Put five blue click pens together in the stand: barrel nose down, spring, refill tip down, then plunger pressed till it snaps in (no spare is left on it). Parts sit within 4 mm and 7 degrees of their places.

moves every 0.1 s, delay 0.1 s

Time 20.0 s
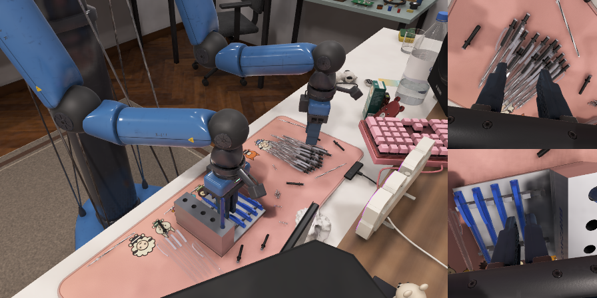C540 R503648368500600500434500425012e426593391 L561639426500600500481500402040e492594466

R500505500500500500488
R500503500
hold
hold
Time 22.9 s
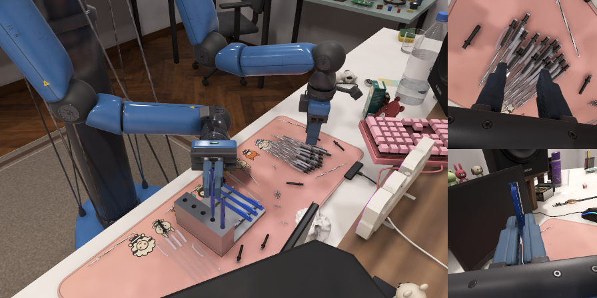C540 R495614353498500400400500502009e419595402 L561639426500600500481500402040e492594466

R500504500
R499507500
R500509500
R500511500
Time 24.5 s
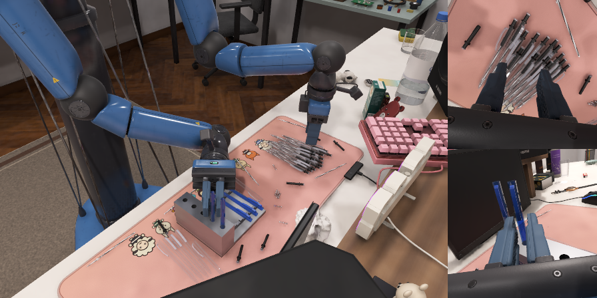C540 R495629354498500400400500502015e425594403 L561639426500600500481500402040e492594466

R501500509503498502500
R502500511508496504500
R503502511513494506500
R505504511517492508500
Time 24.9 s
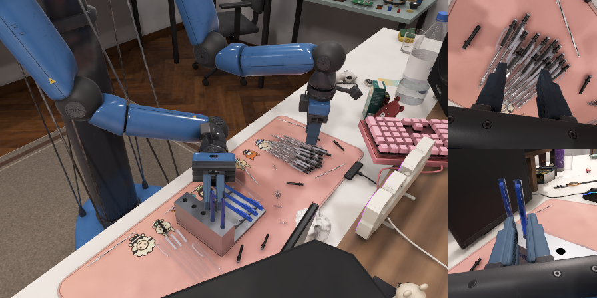C540 R496628358503509400400496497015e422595404 L561639426500600500481500402040e492594466

R506506510521490509500
R507507509524489511497
R508508509527488513500
R509509510530487514500
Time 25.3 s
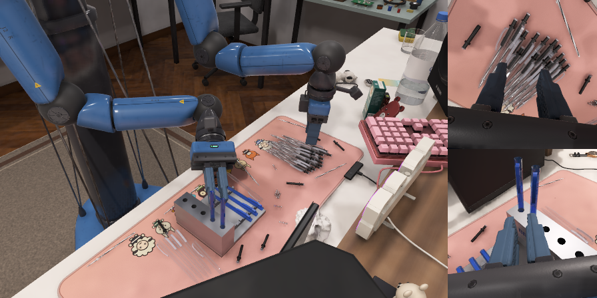C540 R499631362513542410403485479015e413597402 L561639426500600500481500402040e492594466

R509509510531486514500
R508509510531486514500
R508509511531485514500
R507508511530485513500
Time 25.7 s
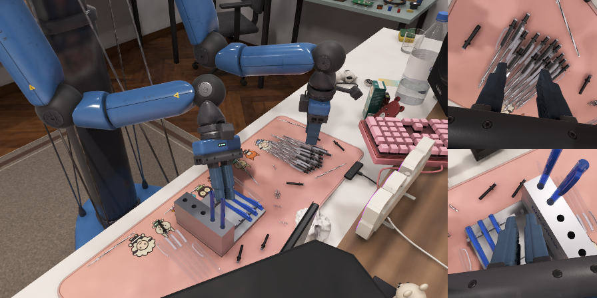C540 R503634367515584448416483448012e415597399 L561639426500600500481500402040e492594466

R506508511529486513500
R505507510528487513500
R504506508524489511500
R503505507518492508500
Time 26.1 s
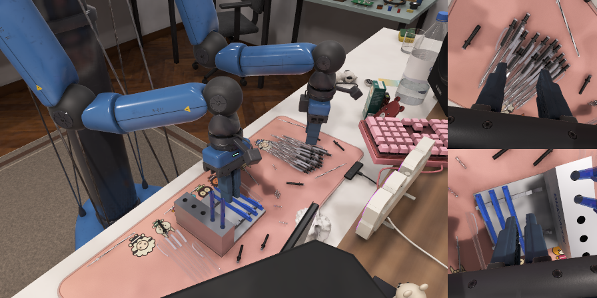C540 R505637371505599489431495428012e425594393 L561639426500600500481500402040e492594466

R502505506511495505500
R502505505506498503500
hold
R500502501
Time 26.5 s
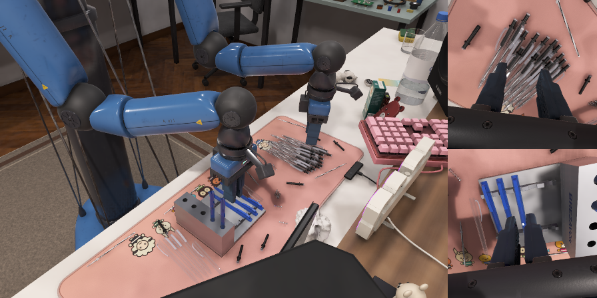C540 R506638373500600500434500425012e429592391 L561639426500600500481500402040e492594466

hold
hold
R500511500
R500521500
R500521500
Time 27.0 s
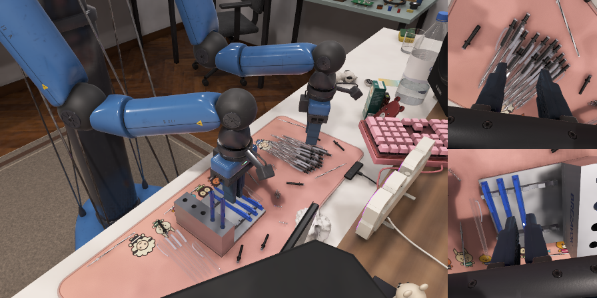C540 R506642373500600500434500425012e429592391 L561639426500600500481500402040e492594466

R500517499
R500514499
R500511500
R500507500
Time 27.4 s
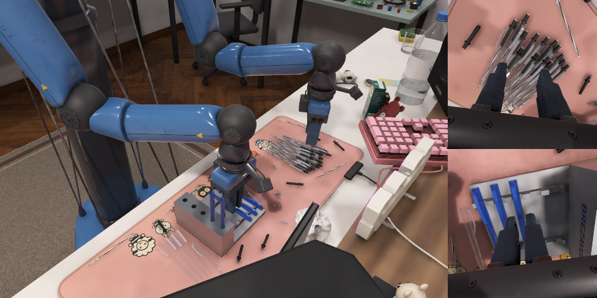C540 R506648373500600500434500425012e429592391 L561639426500600500481500402040e492594466

R500505500500499499488
hold
R499501500500500500500
hold
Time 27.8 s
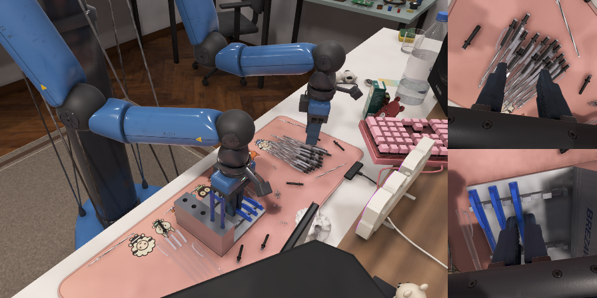C540 R506650373500600500435500424009e428592391 L561639426500600500481500402040e492594466

R500500500
R500495501
R500489500499500499500
R501485498495500495500
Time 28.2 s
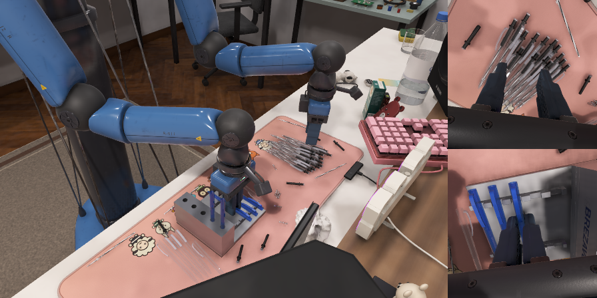C540 R506649373500600500435500424009e428592391 L561639426500600500481500402040e492594466

R501481497490500489500
R499478494485500482500
R498475492481500477500
R496473490478500475500
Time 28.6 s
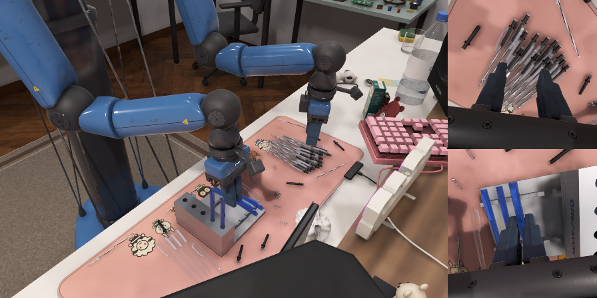C540 R506639371520596482435500424009e414597396 L561639426500600500481500402040e492594466

R495472489477500473500
R493472489477500473500
R492473489477500473500
R490474488477500472500
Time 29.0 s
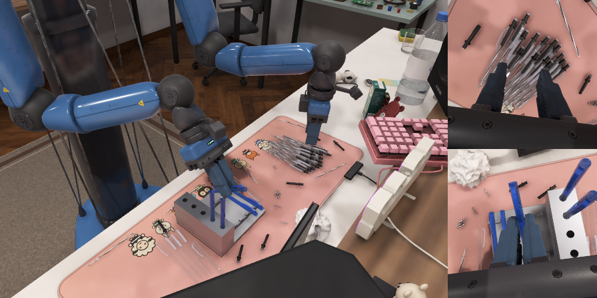C540 R503626366554570453434500425009e391599399 L561639426500600500481500402040e492593466

R488475489477500473500
R487480491479500476500
R487485492481500478500
R486490492484499481500
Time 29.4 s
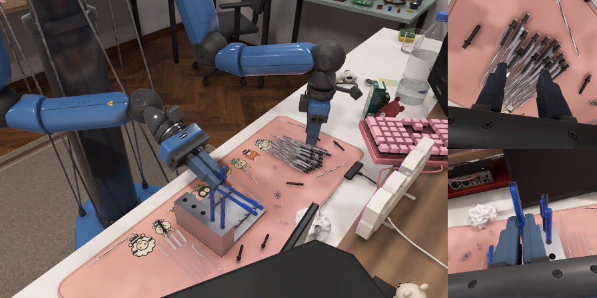C540 R498616361572528437434500425009e375596399 L561638426500600500481500402040e492593466

R485496492486499484500
R486501494490500489500
R490504496495500494500
R494504497498500497500
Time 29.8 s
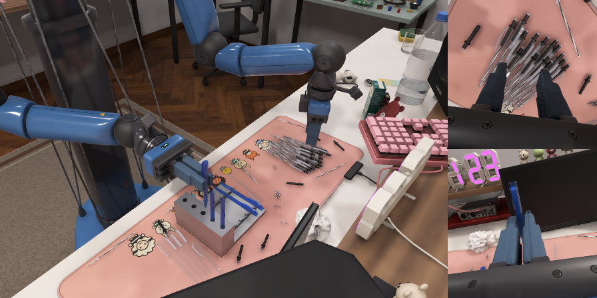C540 R492614359576501435435500424009e370595400 L561639426500600500481500402040e492593466

hold
hold
hold
R500503500500500501500
R500506501
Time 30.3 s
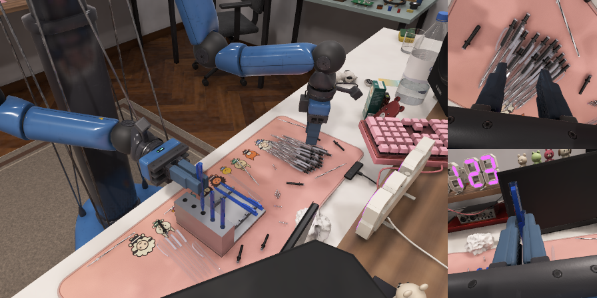C540 R491614358576500435435500424009e369595401 L561639426500600500481500402040e492594466

R500509501
R500512500
R500516500
R499520500
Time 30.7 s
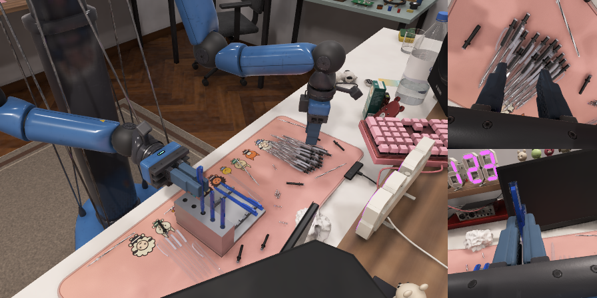C540 R491618358576500435435500424009e371595400 L561639426500600500481500402040e492594466

R499522500
R500522500
R500517500
R500511500500500500510
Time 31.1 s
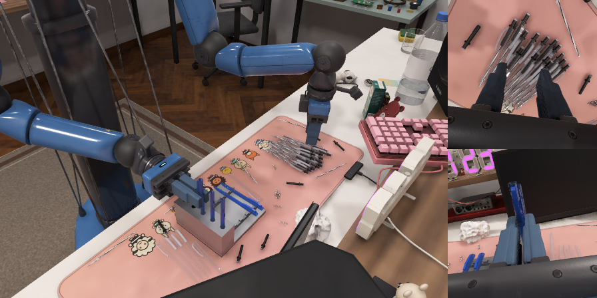C540 R491627358576500435435500424009e374596400 L561639426500600500481500402040e492594466

R500506500500500500506
hold
hold
hold
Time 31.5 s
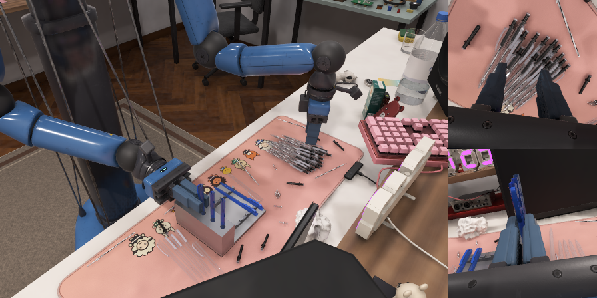C540 R491629358576500435435500424014e374596400 L561639426500600500481500402040e492594466

hold
R499501501
R496500503
R493499505501500501500
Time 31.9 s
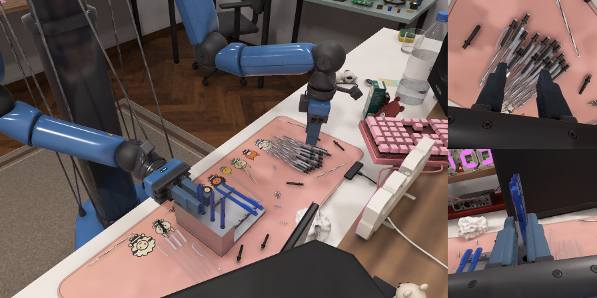C540 R491629358576500435435500424015e374596400 L561639426500600500481500402040e492594466

R491499509504501505500
R492500513508501510500
R498502513512500514500
R504503512515500517500
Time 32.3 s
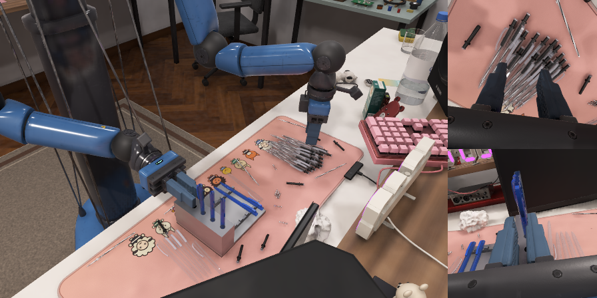C540 R487628363574514435434499425015e368594398 L561639426500600500481500402040e492594466

R509505511516500519500
R513507511517500520500
R516508511518500521497
R518508512520500523500
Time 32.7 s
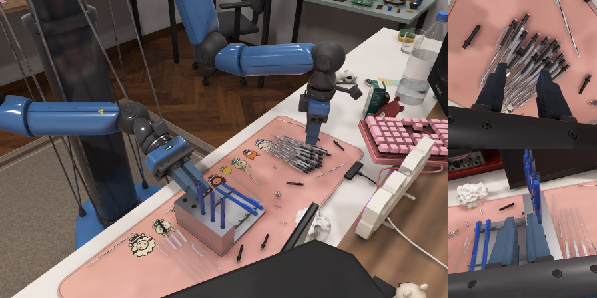C540 R491629367567544441434500425015e372596398 L561639426500600500481500402040e492594466

R519508512520499524500
R520508512520499523500
R520509511520500523500
R519509509520500524500
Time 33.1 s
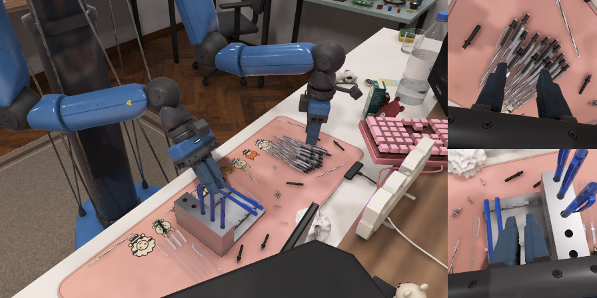C540 R499632372546579459434500425012e393599399 L561639426500600500481500402040e492594466

R518508508520500523500
R515507508518500520500
R512507507515500517500
R507507505512500514500
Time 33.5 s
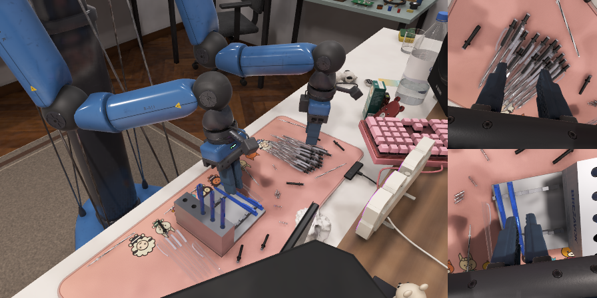C540 R508636376513598489435500424012e425594394 L561639426500600500481500402040e492594466

R503507503508501510500
R501507501504501506500
R500506500502500503500
hold
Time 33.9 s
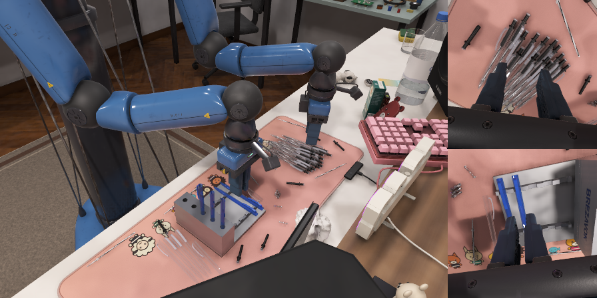C540 R510638377500600499434499425012e432591392 L561639426500600500481500402040e492594466

hold
hold
R500511500500500499500
R501520500
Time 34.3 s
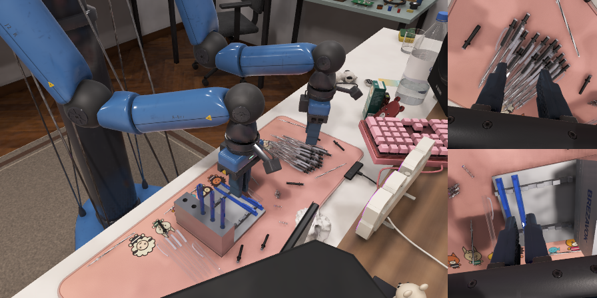C540 R510640377500600500434500425012e432591392 L561639426500600500481500402040e492593466

R500521500500500499500
R500517500
R500514500
R500510500
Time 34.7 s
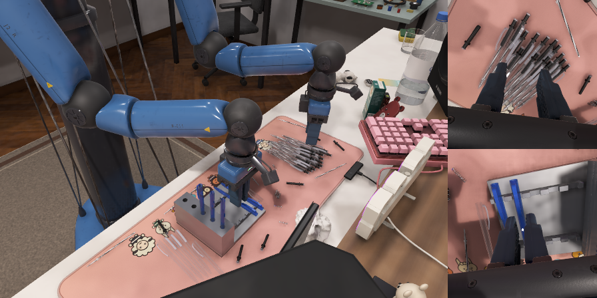C540 R510648377500600500434500424012e431591392 L561639426500600500481500402040e492594466

R500507500
R500505501500500500488
hold
hold
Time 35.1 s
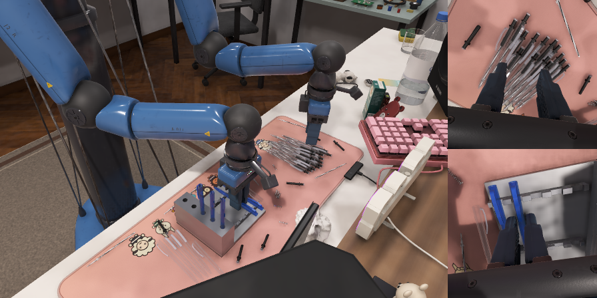C540 R510650377500600500434500425012e431591392 L561639426500600500481500402040e492594466

hold
hold
hold
R500500500
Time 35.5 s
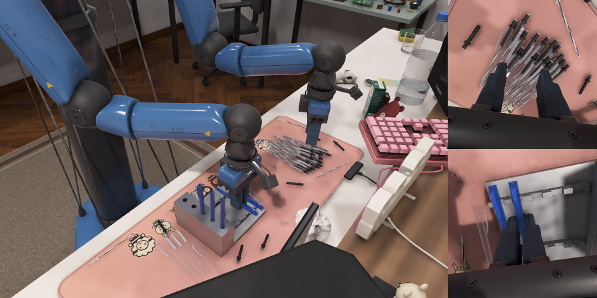C540 R510650377500600500434500425009e431591392 L561639426500600500481500402040e492594466

R500495500
R500489499499500499500
R498484498495501495500
R495481497489501490500
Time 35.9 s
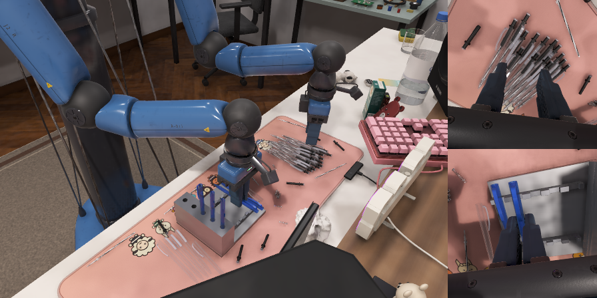C540 R510645376504600497434500425009e429592393 L561639426500600500481500402040e492594466

R489477495483502484500
R483474493479503479500
R479472492477503477500
R477471491475503476500
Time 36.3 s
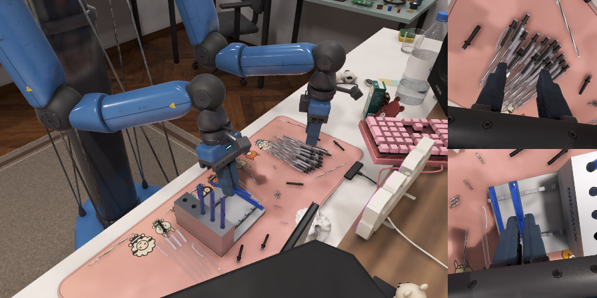C540 R503633374530590468431498428009e407598398 L561639426500600500481500402040e492594466

R476472491475503476500
R476472490475503475500
R477473489474503475500
R477475490474503475500
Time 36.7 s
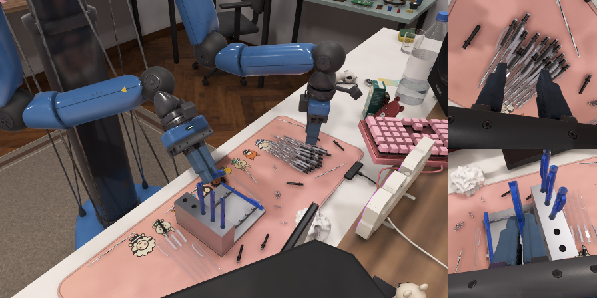C540 R493621370555555437426497433009e381598398 L561639426500600500481500402040e492593466

R479479490475503476500
R483483489477503478500
R490491489481502481500
R496498491485501485500
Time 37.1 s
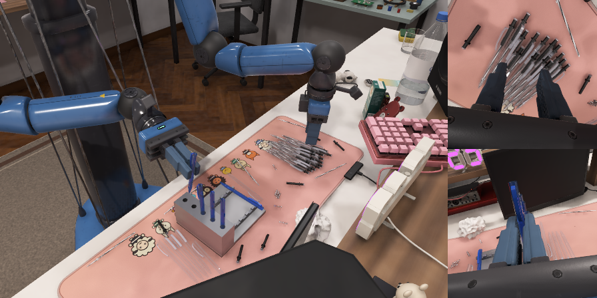C540 R485613366563516424423499436009e371595394 L561638426500600500481500402040e492593466

R500504492490501491500
R503506495
R502505497499500499500
hold
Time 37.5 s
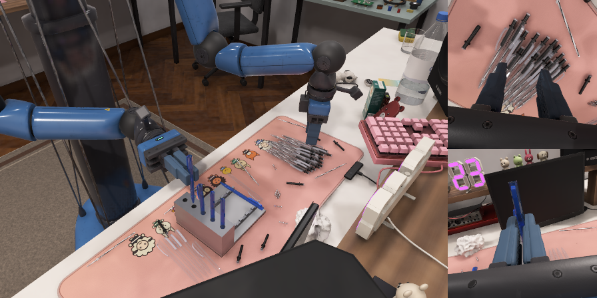C540 R486614363563500423423500437009e372595395 L561639426500600500481500402040e492594466

hold
hold
R500503500
R501506500
R501508500
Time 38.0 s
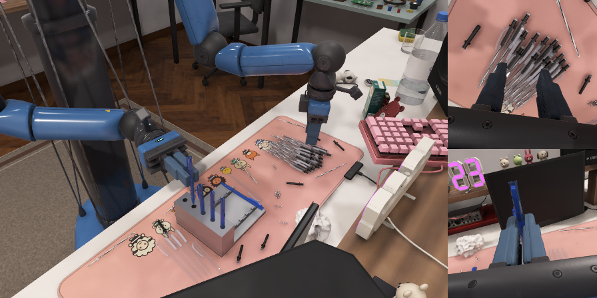C540 R486615362563500423423500437009e372596395 L561639426500600500481500402040e492594466

R500511500
R500516500
R500520500
R500522500
